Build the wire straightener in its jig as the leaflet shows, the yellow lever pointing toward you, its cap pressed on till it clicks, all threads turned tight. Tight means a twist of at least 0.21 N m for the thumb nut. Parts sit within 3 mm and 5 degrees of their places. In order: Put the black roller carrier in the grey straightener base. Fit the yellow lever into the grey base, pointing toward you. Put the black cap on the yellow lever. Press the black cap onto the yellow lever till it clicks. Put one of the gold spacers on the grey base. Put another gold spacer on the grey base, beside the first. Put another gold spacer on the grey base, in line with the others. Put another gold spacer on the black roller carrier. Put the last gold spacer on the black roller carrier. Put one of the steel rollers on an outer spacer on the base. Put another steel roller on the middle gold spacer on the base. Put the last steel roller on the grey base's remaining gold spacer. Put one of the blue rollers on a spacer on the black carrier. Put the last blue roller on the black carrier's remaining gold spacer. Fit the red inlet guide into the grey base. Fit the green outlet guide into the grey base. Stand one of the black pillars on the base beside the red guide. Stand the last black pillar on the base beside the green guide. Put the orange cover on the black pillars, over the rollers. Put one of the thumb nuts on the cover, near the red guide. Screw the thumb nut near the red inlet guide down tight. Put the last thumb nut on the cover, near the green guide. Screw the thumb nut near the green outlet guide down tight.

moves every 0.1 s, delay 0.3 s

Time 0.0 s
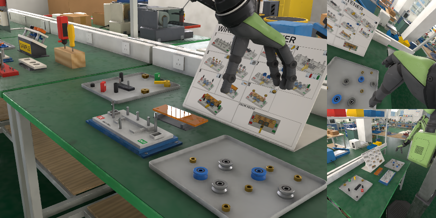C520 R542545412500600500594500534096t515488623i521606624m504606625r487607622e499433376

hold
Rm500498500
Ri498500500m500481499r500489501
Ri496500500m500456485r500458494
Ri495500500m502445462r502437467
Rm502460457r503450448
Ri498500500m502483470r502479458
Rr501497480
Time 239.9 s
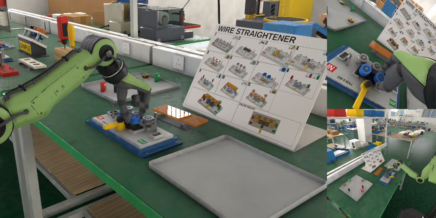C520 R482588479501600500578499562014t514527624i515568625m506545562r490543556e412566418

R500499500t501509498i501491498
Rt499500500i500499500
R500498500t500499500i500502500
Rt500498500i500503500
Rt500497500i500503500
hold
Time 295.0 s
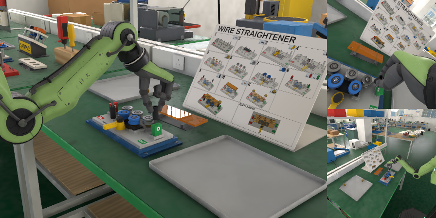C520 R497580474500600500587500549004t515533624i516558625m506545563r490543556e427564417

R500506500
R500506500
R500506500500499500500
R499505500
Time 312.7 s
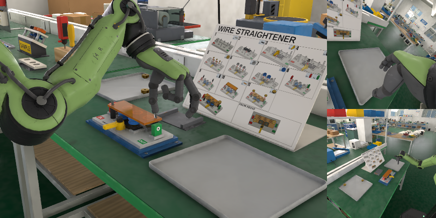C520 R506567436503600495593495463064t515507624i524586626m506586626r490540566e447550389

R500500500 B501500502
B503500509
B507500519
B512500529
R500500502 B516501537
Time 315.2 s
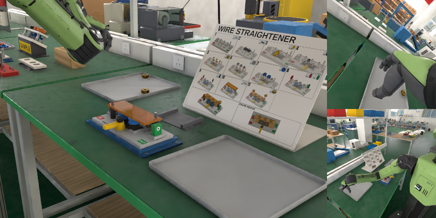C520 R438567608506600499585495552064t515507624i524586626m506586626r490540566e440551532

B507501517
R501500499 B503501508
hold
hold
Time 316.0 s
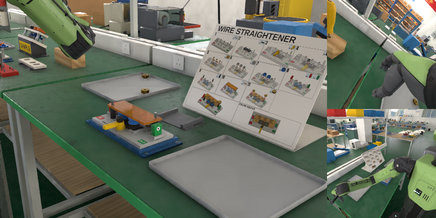C520 R419567623506600500578495562064t515507624i524586626m506586626r490540566e430551548

R516490504505511500500t500501500i500498500m500496500
R523500510502515501500t500508500i499497500m500496499r500500499
R527504515500517502500t500502500i500496500m500497500r500500501
R528504516499517502500t500504500i500495500m500496500r500500501
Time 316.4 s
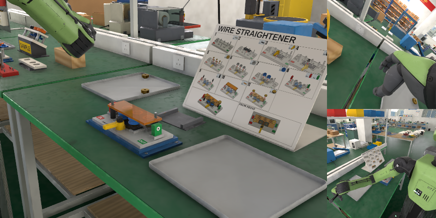C520 R421564624507600505582492557051t515513625i524580626m506579626r490540566e432549549

R530504513499518502500t500502500i500498500m500498500
R531503510499518501500t501515498i499493499m500493498r500500498
R533502507499517501500t500502500i500499500m500499500r500500499
R533502505499517500500t500498500
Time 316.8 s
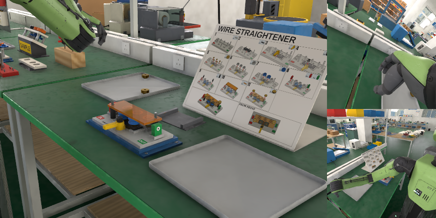C520 R432565629505600503593494536045t515516625i524576626m506576626r490540567e433546553

R532503503499517500500m500503501r500500501
R531503501499517500500
R531502498499518500500
R530502497500518500500
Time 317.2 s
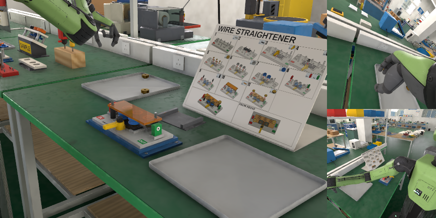C520 R446567632504600500599496511040t515520624i524575626m506574625r490540565e433541558

R528502495500517500500
R527502494500517500500
R526502492500518500500
R526501491500518500500
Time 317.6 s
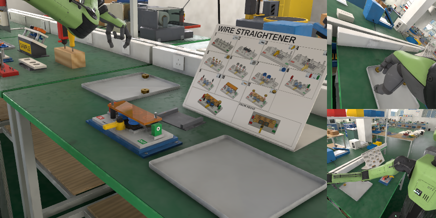C520 R457568631503600499599497488042t515518624i524575626m506575625r490540566e434536562

R525501489499517500500
R524502488499517500500
R522503486499517500500
R521504485499517500500
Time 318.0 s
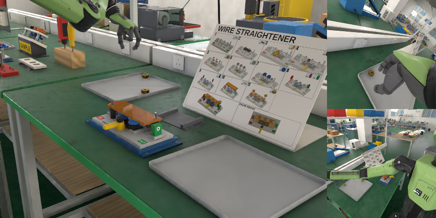C520 R469569628502600498592497460042t515518624i524575626m506575625r490540566e435531565

R520507488501516500500
R517510492502514499500
R510512496503510500500
R503512498502507500500
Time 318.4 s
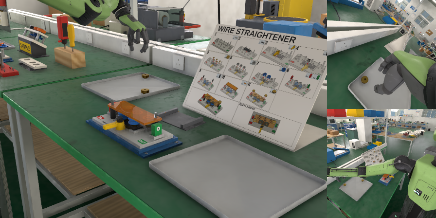C520 R478570623500600496581497441042t515518624i524575626m506575625r490540566e436526568

R499508499
R499503500
hold
hold
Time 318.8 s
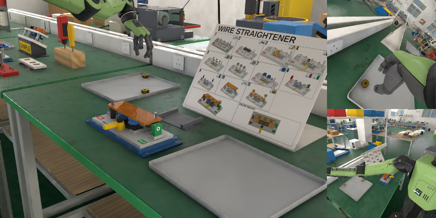C520 R482575620500600499570500429042t515518624i524575626m506575625r490540566e436522570

R500502500
R500509500e500508500
R500517500e500517500
R499524500e500523500
R500526501e499522500
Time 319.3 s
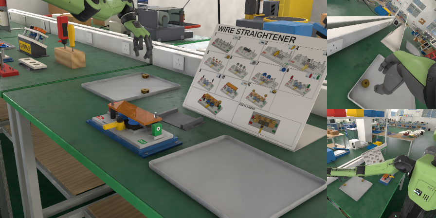C520 R482576620500600500570500429042t515518624i524575626m506575625r490540566e435523570

R500525500e499522500
R500519500e500521500
R500511500e502517500
hold
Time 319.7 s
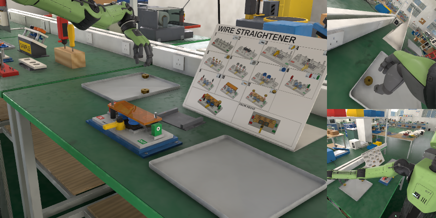C520 R482585620500600500570500429042t515518624i524575626m506575625r490540566e435531570

hold
hold
R499500500
hold
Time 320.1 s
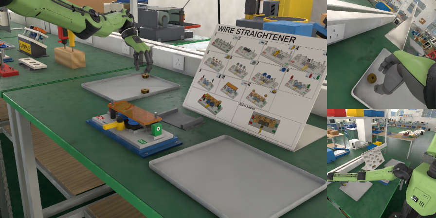C520 R482591620500600499570499429042t515518624i524575626m506575625r490540566e436538570

R501502501500498500500
R503504503500494500500
R505506505501490500500
R507508507501488500500
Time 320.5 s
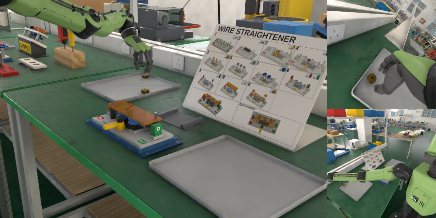C520 R482590620500600500570500429042t515518624i524575626m506575625r490540566e436538570

R506511506501490500500
R503514503501494500500
R500513501
hold
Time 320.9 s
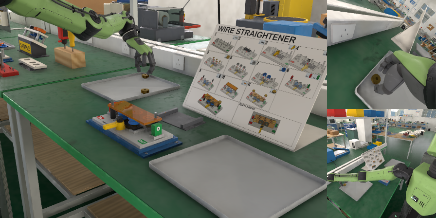C520 R484593622500600500578500438042t515518624i524575626m506575625r490540566e436539569

hold
hold
hold
hold
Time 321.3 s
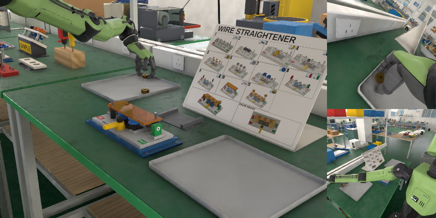C520 R485598623500600501582500442042t515518624i524575626m506575625r490540566e435540569

R501499500
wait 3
Rt500506500i500493500m500495500
hold
Ri500493500m500495500
Rt500504500i500493500m500495500
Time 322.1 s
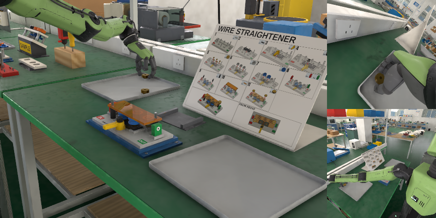C520 R485597623500600501581501442041t515519624i524575626m506575625r490540566e435540569

Rt500504500i500493500m500495500
Rt500504500i500493499m500495500
Rt500499500i500498499m500494500
Rt500501500i499497499m500499500
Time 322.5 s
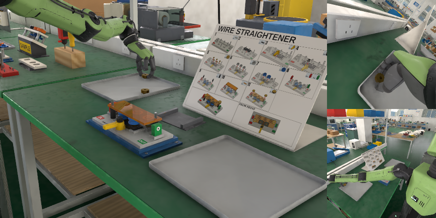C520 R485597623500600501581501442027t515525624i524566626m506568626r490540566e435540569

Rt501509498i499494499m500498499r500500499
Rt501515496i499492498m500496497r500500497
Rt501515496
Ri499492498m500494498r500500497
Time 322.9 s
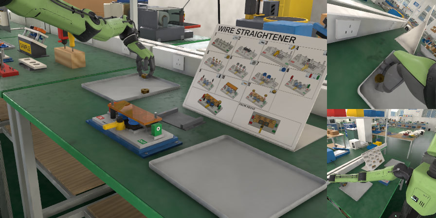C520 R485597623500600501581501442025t515524625i524563626m506564626r490540566e435540569

Rt501513497r500500497
hold
Rr500500497
R500498500
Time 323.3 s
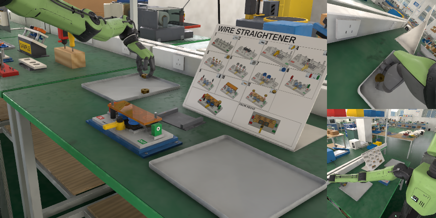C520 R485597623500600501581501442022t515527624i525563626m507565625r490540563e435540569

R500494500r500501497e500494500
R500488500e500487500
R500481500e500481500
R499476500t502513497r500501498e500479500
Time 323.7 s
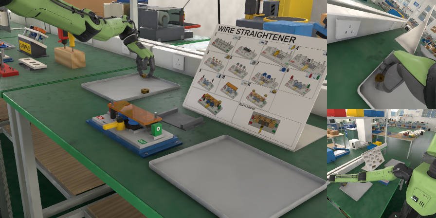C520 R485597623500600501581500442022t515526624i525562626m507565625r490540559e435540569

R499473500e501477500
R500474500e501477500
R500477499e500478500
R500477499e500478500
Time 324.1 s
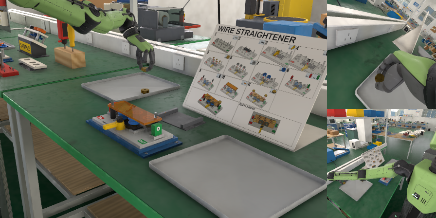C520 R485588623500600501581501442022t515526624i525562626m507565625r490542557e436533569

R499477500t501514496i498492497r500501500e500477500
R500477500t502516496i498491497m499493497e500477500
R499477500t502517496i498490497e500477500
R500477500e500477500
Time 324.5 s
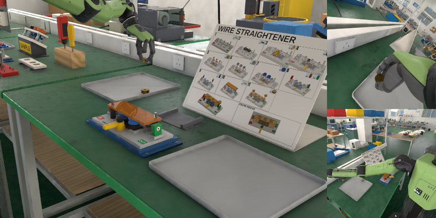C520 R485578623500600501581500442022t515526624i525562626m507564625r490542556e436523569

R500477500e500478500
R500479499e500479500
R499477500e500478500
R499477500e500478500
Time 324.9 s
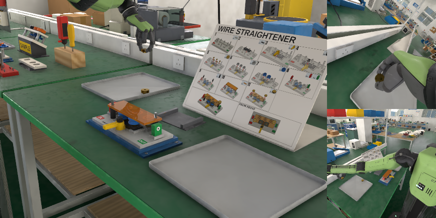C520 R485569623500600501581500442022t516527624i525562626m506564625r490543556e436514569

R499479500t501518495m500492497e500478500
R500484499e499479500
R500490499e499485500
Rt501513496i498492497m500495498
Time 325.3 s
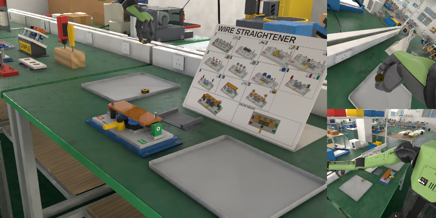C520 R485561623500600501581500442022t516527624i525562626m506564625r490543556e436504569

hold
hold
Rt501514497
hold
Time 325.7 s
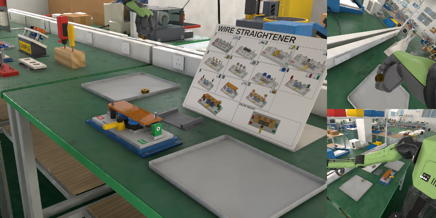C520 R485556623500600501582501442022t515526624i524562626m506564625r490543556e435498569

R499496500499499500500
R496489499497496499500
R491486499495492498500
R481491500495489497500
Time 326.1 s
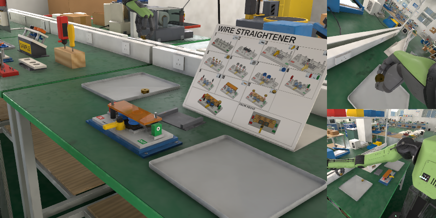C520 R485556623500600501582501442022t515526624i524562626m506564625r490543556e435499569

R470499501496486497500
R463505501497484497500
R461508499498483498500t502515496m500494498
R460509493498483498500t502517496i498491498
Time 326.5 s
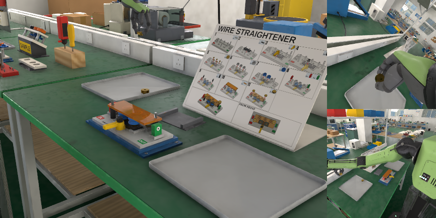C520 R480552623503600495588495453022t515526624i524562626m506564625r490543556e437502566

R461508488499483498500t502519495i498490497m500493497
R463509485500484498500
R465509483501484499500m500492497
R466509480501483499500
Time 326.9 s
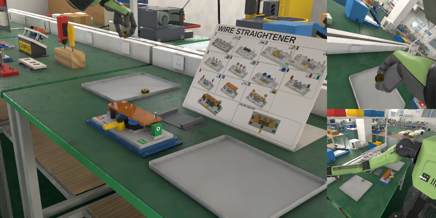C520 R464555621509599493597490476022t515527624i524562626m506564625r490543556e436512557

R467508478501483500500
R467508474501483501500
R467507471501483502500
R467506467500483502500
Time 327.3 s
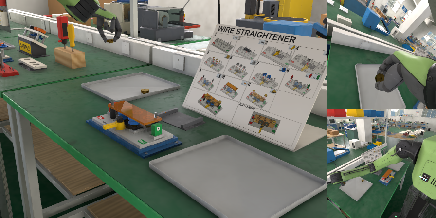C520 R449559614513599498599487500022t515527624i524562626m506564625r490543556e438520545

R468506466499483503500
R471506468498484503500
R474506472498484503500
R478506476498483503500
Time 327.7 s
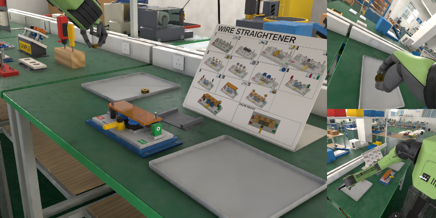C520 R436562601511599502596489525022t515527624i524562626m506564625r490543556e442524532

R481506478499483503500
R484506480499484503500
R485508483499484503500
R486511487498485503500
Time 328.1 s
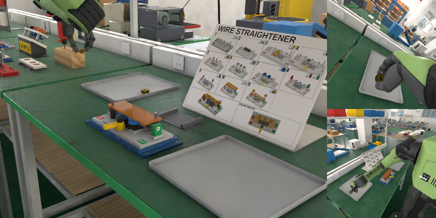C520 R426564590506600502588494548022t515527624i524562626m506564625r490543556e446525520

R488513490499487503500
R492514495499491503500
R497513498499494502500
R499508500
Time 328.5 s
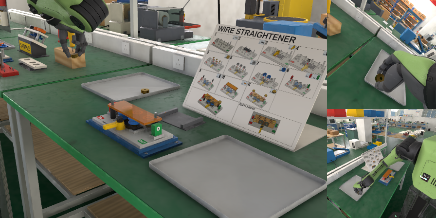C520 R420567584503600501577497564022t515527624i524562626m506564625r490543556e449522511

hold
hold
hold
B499500498
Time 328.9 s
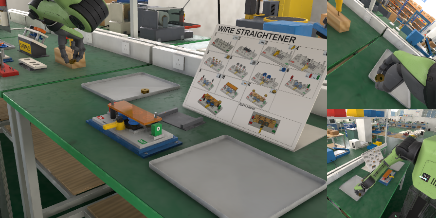C520 R418572583500600500570500571022t515527624i524562626m506564625r490543556e450522508

B493500489
B483500475
R502499497 B471501459
B462502445
B455503434
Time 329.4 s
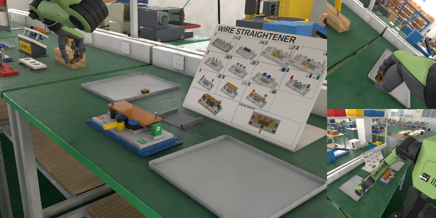C520 R420572582500600500571500571022t515527624i524562626m506564625r490543556e450522506

B451503429
B449503427
B450503429
B453503432
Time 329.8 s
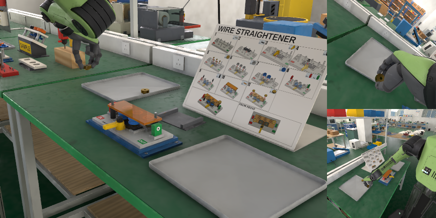C520 R440572556500600500581500559022t515527624i524562626m506564625r490543556e458522478

B460502442
B469502454
B479501469
B489501486
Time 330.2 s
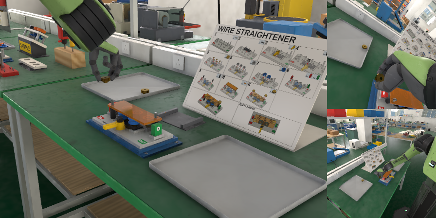C520 R458572522500600500590500544022t515527624i524562626m506564625r490543556e462522436

R500500504
hold
hold
R499500499
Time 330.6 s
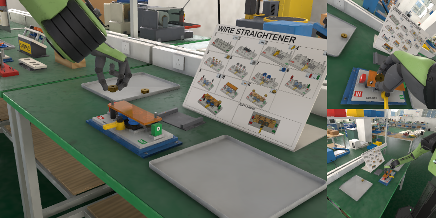C520 R466572497500600501595500532022t515527624i524562626m506564625r490543556e461522417

hold
hold
hold
R499503501500496500500
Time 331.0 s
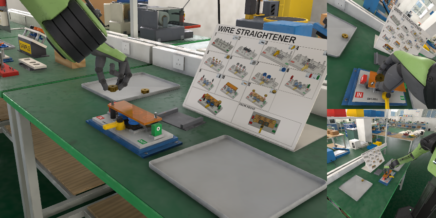C520 R466572499500600500595500532022t515527624i524562626m506564625r490543556e460522417

R499506501500492500500
R499509501500490500500
R498509502500490500500
R498508502500491500500
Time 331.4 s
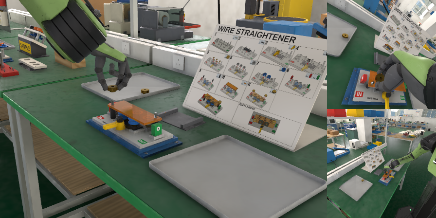C520 R466572499500600500594500534022t515527624i524562626m506564625r490543556e460522417

R498505502500494500500
R499503501501497500500
hold
hold
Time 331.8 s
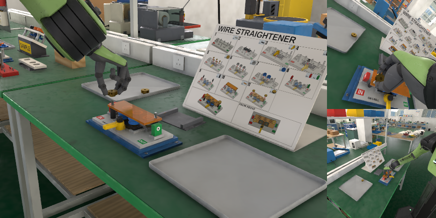C520 R465576499500600500588500547022t515527624i524562626m506564625r490543556e461521415

R500499500500500500500
R499500500
R499501499500499500500
R499502499499498500500
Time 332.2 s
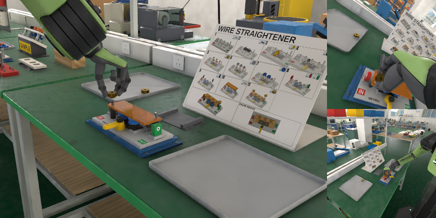C520 R465577499499600501587500549022t515527624i524562626m506564625r490543556e461520414

R500503499499497500500
R500504500500496500500
R500505500500496500500
R500505500500496500500
R499506500500496500500
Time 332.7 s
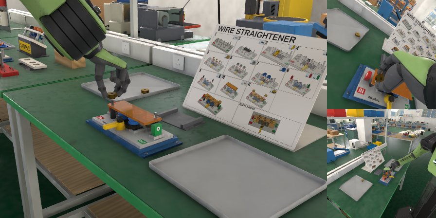C520 R465578499500600500586500551022t515527624i524562626m506564625r490543556e461520414

R499505500500496500500
R499503500
hold
hold
